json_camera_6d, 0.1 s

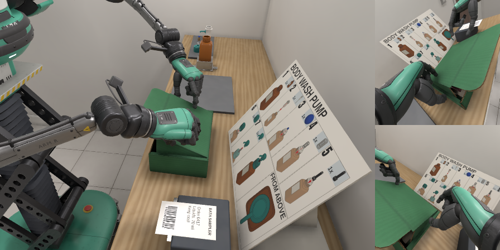R -8 29 652, 22 50 84, 92 -38 -1, 30, tips 15 16 124, 15 78 125, 6 44 74, -9 40 66, -22 39 60. L -4 -74 854, -1 94 35, -71 -26 66, 37, tips 15 -12 125, 15 -84 125, 6 -44 74, -10 -40 65, -21 -39 58. Base. Camera 535, 4 -81 -59
{"right": {"position": [-0.008, 0.029, 0.652], "rotation": [-0.313, -0.777, 0.546, 0.924, -0.381, -0.012], "gripper": 0.030, "thumb": [0.015, 0.016, 0.124], "index": [0.015, 0.078, 0.125], "middle": [0.006, 0.044, 0.074], "ring": [-0.009, 0.040, 0.066], "little": [-0.022, 0.039, 0.060]}, "left": {"position": [-0.004, -0.074, 0.854], "rotation": [-0.706, 0.240, -0.666, -0.708, -0.259, 0.657], "gripper": 0.037, "thumb": [0.015, -0.012, 0.125], "index": [0.015, -0.084, 0.125], "middle": [0.006, -0.044, 0.074], "ring": [-0.010, -0.040, 0.065], "little": [-0.021, -0.039, 0.058]}, "base": [0.000, 0.000, 0.000]}

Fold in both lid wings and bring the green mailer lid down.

{"right": {"position": [-0.009, 0.028, 0.652], "rotation": [-0.313, -0.777, 0.546, 0.924, -0.381, -0.012], "gripper": 0.027, "thumb": [0.015, 0.019, 0.124], "index": [0.015, 0.075, 0.125], "middle": [0.006, 0.043, 0.074], "ring": [-0.010, 0.040, 0.065], "little": [-0.021, 0.039, 0.059]}, "left": {"position": [-0.004, -0.073, 0.855], "rotation": [-0.712, 0.241, -0.660, -0.702, -0.273, 0.658], "gripper": 0.041, "thumb": [0.015, -0.009, 0.124], "index": [0.015, -0.087, 0.125], "middle": [0.006, -0.044, 0.075], "ring": [-0.010, -0.039, 0.066], "little": [-0.020, -0.039, 0.058]}, "base": [0.000, 0.000, 0.000]}
